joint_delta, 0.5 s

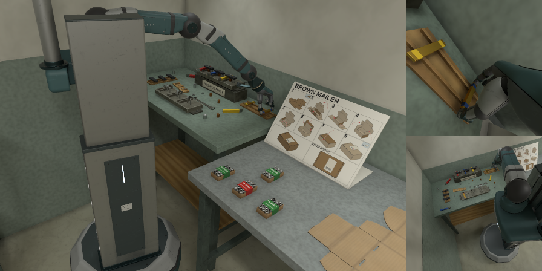R joints 96 86 47 7 -24, -16 -749 877, -26 -8 -96, 23 -97 2, 43, tips 16 7 124, 15 87 126, 6 44 65. Torso joints 820. Base. Camera -1193 139 1536, 79 -36 -50, -40 -92 4

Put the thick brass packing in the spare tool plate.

R492404659437503485t501512500i501488500m500501498 B500500500
